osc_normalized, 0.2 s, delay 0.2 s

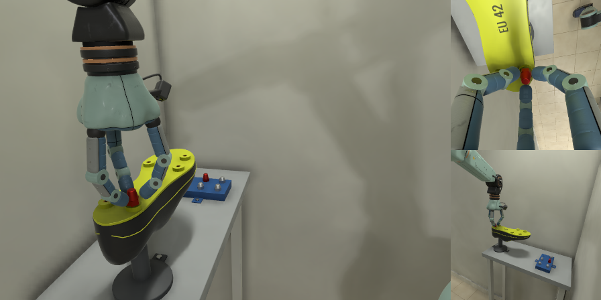R 503 -9 189, 0 -1 -100, -64 77 0, 19, tips 0 -18 147, 15 8 147, -15 9 147. Base. Camera 349 329 368, 8 -94 -34, -100 -7 -3

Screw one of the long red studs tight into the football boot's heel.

[0.001, -0.003, 0.000, 0.000, 0.002, 0.219, 1.00, 0.000, 0.000, 0.000, -0.013, -0.006, -0.002, 0.023, -0.015, 0.001, 0.000, 0.000, 0.000]
